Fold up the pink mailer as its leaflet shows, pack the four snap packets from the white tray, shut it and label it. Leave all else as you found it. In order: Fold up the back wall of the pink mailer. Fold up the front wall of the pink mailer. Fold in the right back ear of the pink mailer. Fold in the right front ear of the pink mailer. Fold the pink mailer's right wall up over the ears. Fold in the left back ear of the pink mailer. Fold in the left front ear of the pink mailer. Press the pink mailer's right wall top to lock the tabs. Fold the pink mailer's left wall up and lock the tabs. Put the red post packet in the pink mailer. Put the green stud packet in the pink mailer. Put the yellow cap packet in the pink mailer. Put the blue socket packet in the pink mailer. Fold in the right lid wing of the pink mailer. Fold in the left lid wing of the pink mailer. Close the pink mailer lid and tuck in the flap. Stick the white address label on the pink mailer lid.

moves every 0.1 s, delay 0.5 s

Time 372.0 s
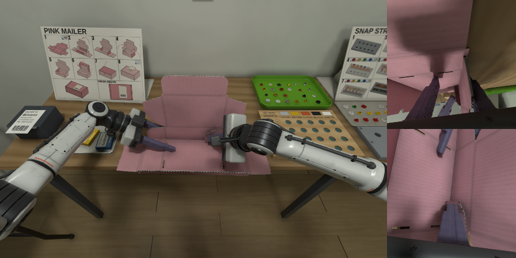C548 R514627352468574559506440579000e601576276 L482633352582557501498501600054e411586278 E500549

R525469460500495499500
R531482453500489498500
R533496449501485498500
R532505447501484498500
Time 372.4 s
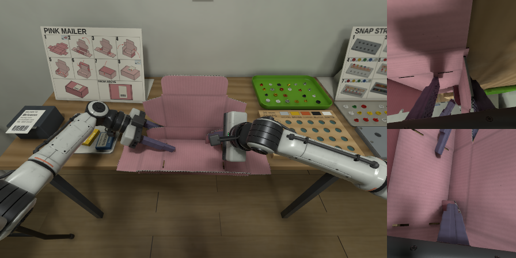C548 R517620347469574559505439579000e605574274 L482633352582557501498501600054e411585278 E500549

R525515449500485498500
R516530455500488498500
R507540468500492499500
R501540486
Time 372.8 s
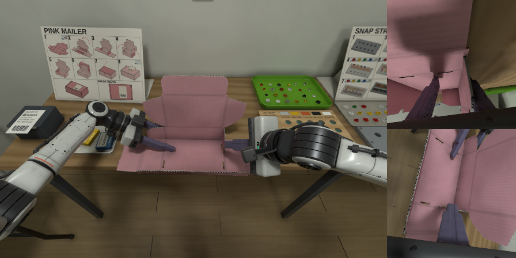C548 R529611327462574556493438578000e623563259 L482633352583556501498501600054e411585278 E500549

R500529503
R503510515
R505496524500498500500
R504490531500495500500
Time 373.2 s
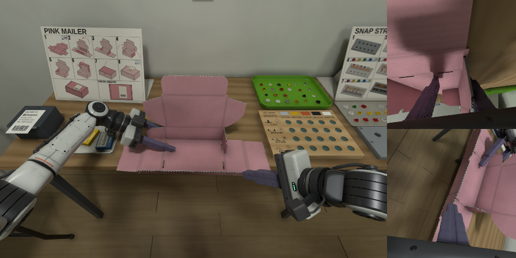C548 R537622308455574550478437575000e632555242 L482633352583556501498501600054e411586278 E500549

R499489532499492499500
R492490529500488499500e493495525
R485491525501483500500
R478493521502479499500
